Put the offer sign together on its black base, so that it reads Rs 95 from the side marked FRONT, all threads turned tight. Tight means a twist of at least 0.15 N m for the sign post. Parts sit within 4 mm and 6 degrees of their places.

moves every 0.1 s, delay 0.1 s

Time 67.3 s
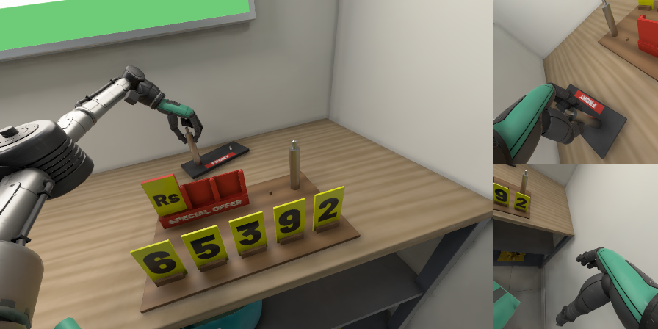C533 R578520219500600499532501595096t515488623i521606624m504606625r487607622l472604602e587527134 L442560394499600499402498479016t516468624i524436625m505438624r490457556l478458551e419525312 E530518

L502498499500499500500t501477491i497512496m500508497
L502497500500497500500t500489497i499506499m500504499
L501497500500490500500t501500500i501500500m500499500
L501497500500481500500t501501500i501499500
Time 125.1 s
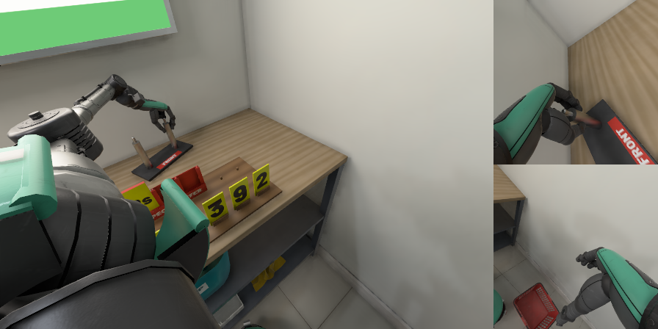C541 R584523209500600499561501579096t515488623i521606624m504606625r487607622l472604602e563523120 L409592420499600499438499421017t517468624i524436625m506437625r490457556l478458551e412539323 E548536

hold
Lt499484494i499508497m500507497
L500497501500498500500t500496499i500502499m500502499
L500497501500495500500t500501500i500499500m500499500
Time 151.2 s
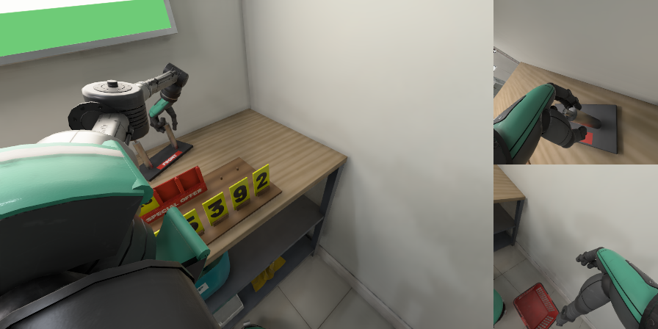C541 R584523209500600499561501579096t515488623i521606624m504606625r487607622l472604602e563523120 L409591420500600500600500507031t515476624i523431625m506430625r490460566l478461560e434534337 E548536

Lt500496500i500504500m500503500
Lt501490498i499504499m500503499r500500499l501500499
Lt502479492i498510496m500509495r500500497l501500497
Lt504466484i498517493m499516492
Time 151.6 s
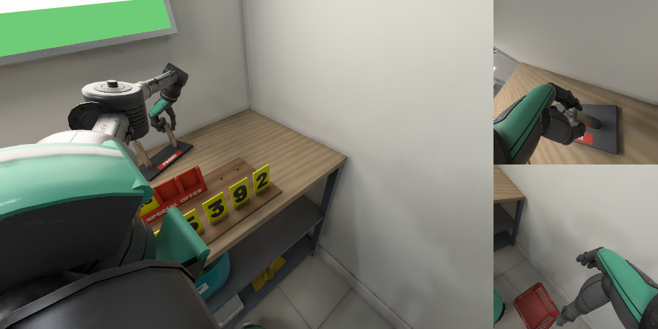C541 R584523209500600499561501579096t515488623i521606624m504606625r487607622l472604602e563523120 L409591420500600500600500507020t515469624i523434625m506435625r490460565l479461559e434534337 E548536

L500499500500503500500t504467484i498519493r500500497l501500497
L499498500500516500500t503473489i498517495m499515495r500500497l501500497
L498497500500529500500t503477491i498515495m500513495
L498497500501538500500t504473488i498517494m500514494r500500497l500500498
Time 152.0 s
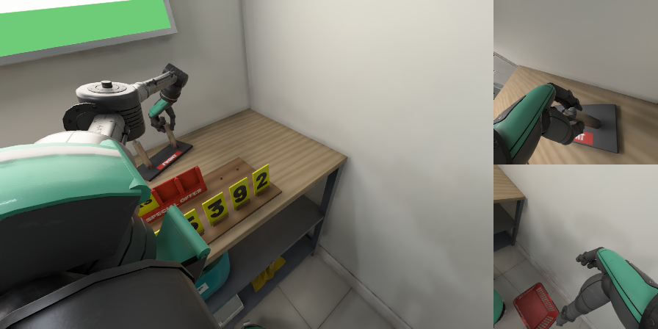C541 R584523209500600499561501579096t515488623i521606624m504606625r487607622l472604602e563523120 L409591420500600499600500493016t515467623i524435625m505436624r490460561l480461555e424534332 E548536

L498498501501545500500t504468485i498518494m500515493l500500498
L499497501501549500500t505464482i497519493m500517492r500499497e460516466
L499497501501550500500l500499498
L499497502501551500500m499516492
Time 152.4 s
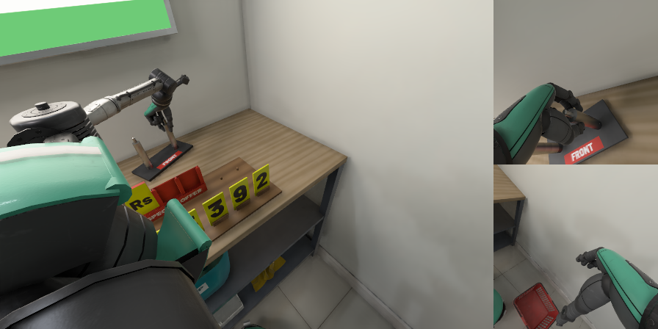C541 R584523209500600499561501579096t515488623i521606624m504606625r487607622l472604602e563523120 L409591420500600499576499435016t516468624i524437625m507437624r490460558l479461553e408540319 E548536

L499497502501551500500r499499498l500499499e482514477
L500497502501551500500
L501497502501550500500t497464481m500512493r500499499l500499499
L501497502502549500500t494465482i498520492r500498499
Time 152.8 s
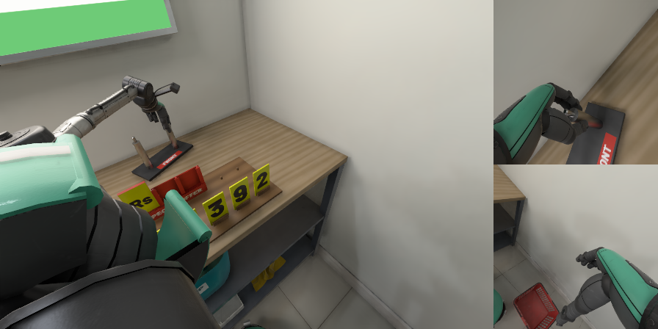C541 R584523209500600499561501579096t515488623i521606624m504606625r487607622l472604602e563523120 L409592420500600498524498403015t524467623i523436625m505441624r490459557l479460552e403543313 E548536

L502497501501549499500t491465482i498521492m501510494l500499500e512501513
L503497501501543499500t489466483l500499500
L504496501501526499500t486468484i497523491m501508496
L504495500501511500500t482469484m501505497
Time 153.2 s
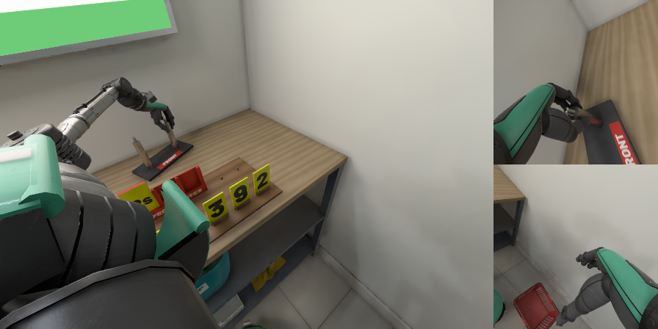C541 R584523209500600499561501579096t515488623i521606624m504606625r487607622l472604602e564523120 L408592420499600499455499411009t531464622i524434625m505445622r490457556l478458551e408543318 E548536

Lt480470484m501503497
Lt479472486i496521492m501502498
Lt485481493i497514496
Lt496496499i499503499m500500499
Lt500501500i501500500m500499500
Lt499501500i501499500m500498500
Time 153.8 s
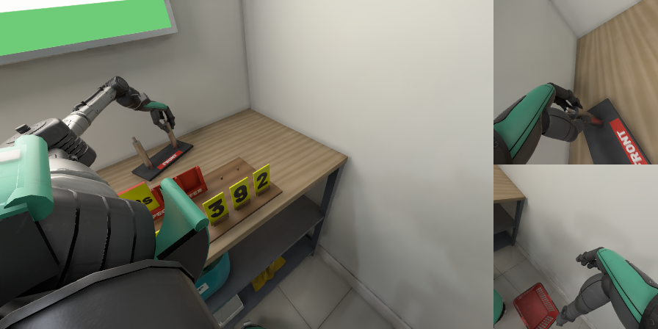C541 R584523209500600499561501579096t515488623i521606624m504606625r487607622l472604602e563523120 L408592420499600500452499412010t532464622i525433626m505446622r490457556l478458551e408543319 E548536

Lt499501500i500498500m500497500
Lt499501500i500497500m500497500
Lt495507501i500494500m500490501r500501502l500501501
Lt491515502i499491500m501483502r500503503l501503503
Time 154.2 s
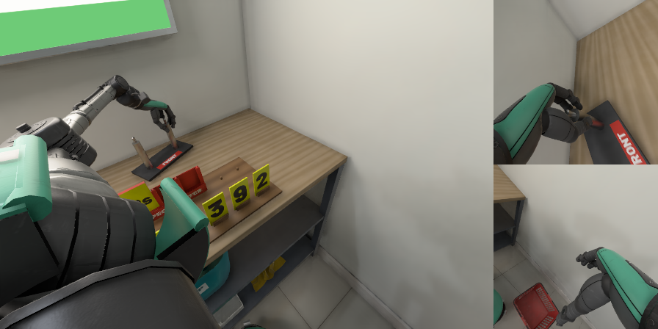C541 R584523209500600499561501579096t515488623i521606624m504606625r487607622l472604602e563523120 L409591421499600500451500413017t532467622i525431625m505441623r490457556l478458551e408542319 E548536

Lt486514502i499494500m502482502r500501505l500501504
Lt489508501i499499500m501492501r500501504l500501503
Lt493502500i499502500l500499504
Lm500502500r500500502l501501504
